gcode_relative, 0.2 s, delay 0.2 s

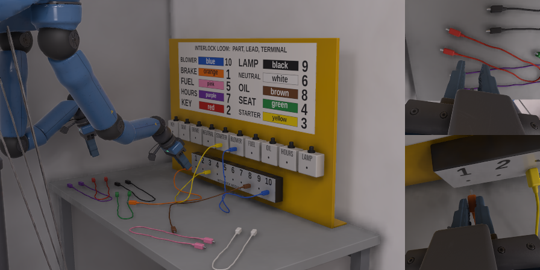R 678 78 79, 61 0 -79, 0 -100 0, 13. L 375 290 135, 25 -4 -97, -17 -98 0, 24. Base. Camera -449 -1723 596, 55 82 -18, 83 -56 -2

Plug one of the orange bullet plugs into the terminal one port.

T1 G91 G1 X10.7 Y0.1 Z-0.3 A0.0 B0.0 C-0.3 S0.0
